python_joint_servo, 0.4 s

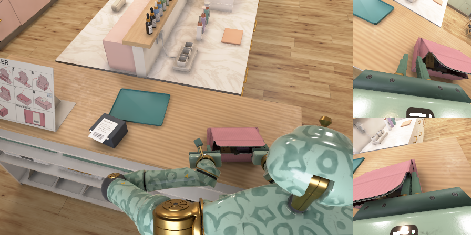R joints 67 32 -100 124 27 -117 140, 491 -100 93, 91 -2 -42, -4 -100 -4, 2. L joints 54 43 -82 136 28 -107 122, 461 132 109, 84 -7 -54, -2 -100 9, 22. Torso joints 299. Base. Camera -132 233 1007, 64 0 -76, -1 -100 -2
right.servo_j([1.177, 0.552, -1.750, 2.162, 0.477, -2.034, 2.450])
right.gripper.move(0.002)
left.servo_j([0.947, 0.748, -1.423, 2.372, 0.497, -1.867, 2.122])
left.gripper.move(0.022)
torso.move(0.299)
base.move(0.000, 0.000, 0.000)

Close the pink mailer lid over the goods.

right.servo_j([1.179, 0.551, -1.749, 2.158, 0.487, -2.029, 2.445])
right.gripper.move(0.000)
left.servo_j([1.125, 0.902, -1.311, 2.312, 0.930, -1.512, 1.871])
left.gripper.move(0.033)
